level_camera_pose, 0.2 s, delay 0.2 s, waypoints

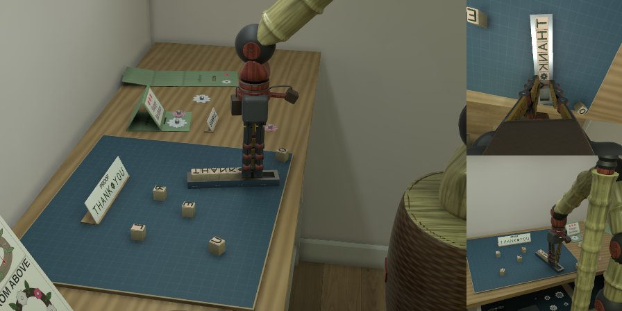R 46 761 1385, -1 100 0, -8 0 100, 23. Base. Camera 811, 0 47 88, 100 -1 0
R512690596499600500492500600023 B500500500

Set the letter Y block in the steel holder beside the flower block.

R512690597499600501493499600032 B501500500
